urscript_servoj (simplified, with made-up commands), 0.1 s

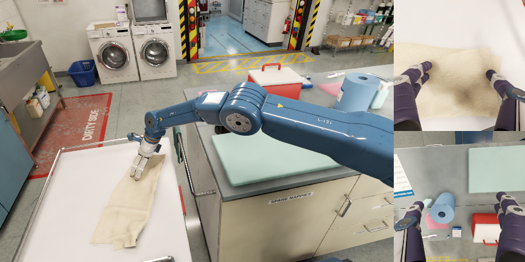R joints 162 0 76 0 -85 -90, 547 -225 423, 0 0 -100, 0 100 0, 126, tips 0 -75 146, 12 74 147, -12 74 147. L joints 111 53 43 -36 -39 126, 530 774 54, 14 39 -91, 92 -40 -3, 101, tips 0 58 146, 12 -56 147, -12 -64 146. Torso joints 783. Camera -136 678 676, 79 -15 -59, -21 -98 -3
right: servoj([2.8236, 0.0000, 1.3280, 0.0001, -1.4794, -1.5707])
right: rq_move(0)
right: set_thumb([0.000, -0.075, 0.146])
right: set_index([0.012, 0.074, 0.147])
right: set_middle([-0.012, 0.074, 0.147])
left: servoj([1.9319, 0.9224, 0.7546, -0.6236, -0.6881, 2.1973])
left: rq_move(51)
left: set_thumb([0.000, 0.058, 0.146])
left: set_index([0.012, -0.056, 0.147])
left: set_middle([-0.012, -0.064, 0.146])
set_torso([0.783])

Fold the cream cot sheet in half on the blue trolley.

right: servoj([2.8235, -0.0009, 1.3278, 0.0006, -1.4796, -1.5705])
left: servoj([1.9156, 0.9288, 0.7297, -0.5945, -0.6913, 2.1679])
left: rq_move(54)
left: set_index([0.012, -0.057, 0.147])
left: set_middle([-0.012, -0.058, 0.147])
